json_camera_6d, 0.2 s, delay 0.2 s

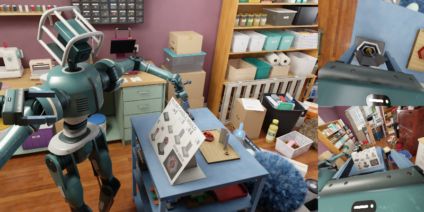R -324 0 730, 90 -1 43, 35 61 -71, 110. L 189 -18 1710, 37 74 56, 29 48 -83, 79. Base. Camera 927, 4 -87 -49
{"right": {"position": [-0.324, 0.000, 0.730], "rotation": [0.258, -0.789, -0.558, 0.348, 0.614, -0.708], "gripper": 0.110}, "left": {"position": [0.189, -0.018, 1.710], "rotation": [0.881, -0.472, 0.035, 0.289, 0.478, -0.830], "gripper": 0.079}, "base": [0.000, 0.000, 0.000]}

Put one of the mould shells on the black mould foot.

{"right": {"position": [-0.324, 0.000, 0.730], "rotation": [0.258, -0.789, -0.558, 0.349, 0.615, -0.708], "gripper": 0.110}, "left": {"position": [0.189, -0.014, 1.713], "rotation": [0.882, -0.470, 0.036, 0.288, 0.478, -0.830], "gripper": 0.098}, "base": [0.000, 0.000, 0.000]}
